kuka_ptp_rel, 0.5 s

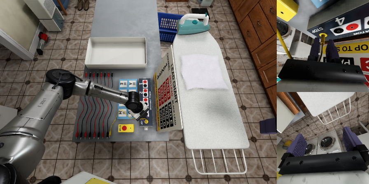R joints -13 116 11 131 108 -71 43, 355 -376 477, 0 0 -100, 0 -100 0, 94. L joints 56 28 -106 98 77 -44 -50, 345 25 87, -23 -43 -87, 88 -47 0, 20. Torso joints 626. Head 17 69. Camera 213 17 849, 34 11 -93, 30 -96 0

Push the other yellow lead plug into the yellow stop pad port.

L: PTP_REL {A1 8.63, A2 4.22, A3 1.20, A4 8.86, A5 6.88, A6 -13.93, A7 23.77}
